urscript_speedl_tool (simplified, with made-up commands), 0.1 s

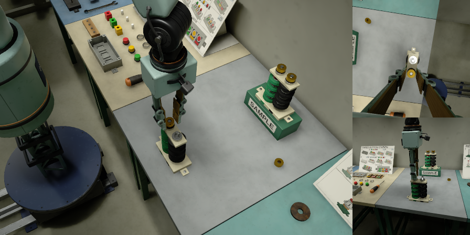R -17 788 576, 0 100 0, -87 0 -50, 37. Camera 970, 0 81 59, 100 0 0

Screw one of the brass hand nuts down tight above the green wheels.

speedl(in_tool([0.001, -0.002, -0.004, 0.00, 0.00, -1.13]), a=5)
rq_move(225)
